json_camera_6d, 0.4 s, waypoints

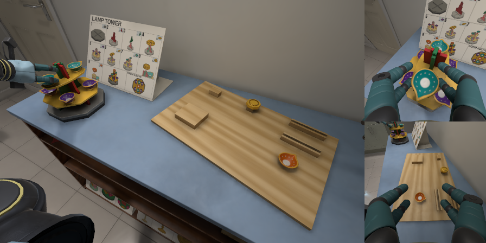R 405 -6 369, -61 2 79, 67 -53 53, 64, tips 19 -40 131, 19 40 131, -19 40 131, -19 -40 131. L -484 -166 622, 7 -18 98, 100 5 -6, 47, tips 19 31 131, 19 -31 131, -19 -32 131, -19 32 131. Base. Head 27 45. Camera 1295, 0 -71 -71
{"right": {"position": [0.405, -0.006, 0.369], "rotation": [-0.424, -0.851, -0.310, 0.670, -0.525, 0.525], "gripper": 0.064, "thumb": [0.019, -0.040, 0.131], "index": [0.019, 0.040, 0.131], "middle": [-0.019, 0.040, 0.131], "ring": [-0.019, -0.040, 0.131]}, "left": {"position": [-0.484, -0.166, 0.622], "rotation": [0.041, -0.983, -0.179, 0.997, 0.053, -0.063], "gripper": 0.047, "thumb": [0.019, 0.031, 0.131], "index": [0.019, -0.031, 0.131], "middle": [-0.019, -0.032, 0.131], "ring": [-0.019, 0.032, 0.131]}, "base": [0.000, 0.000, 0.000], "head": [0.470, 0.786]}

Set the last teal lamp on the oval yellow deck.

{"right": {"position": [0.405, -0.006, 0.369], "rotation": [-0.423, -0.851, -0.310, 0.670, -0.525, 0.525], "gripper": 0.065, "thumb": [0.019, -0.040, 0.131], "index": [0.019, 0.041, 0.131], "middle": [-0.019, 0.041, 0.131], "ring": [-0.019, -0.041, 0.131]}, "left": {"position": [-0.483, -0.165, 0.624], "rotation": [0.042, -0.983, -0.178, 0.997, 0.054, -0.063], "gripper": 0.064, "thumb": [0.019, 0.040, 0.131], "index": [0.019, -0.040, 0.131], "middle": [-0.019, -0.040, 0.131], "ring": [-0.019, 0.040, 0.131]}, "base": [0.000, 0.000, 0.000], "head": [0.468, 0.786]}
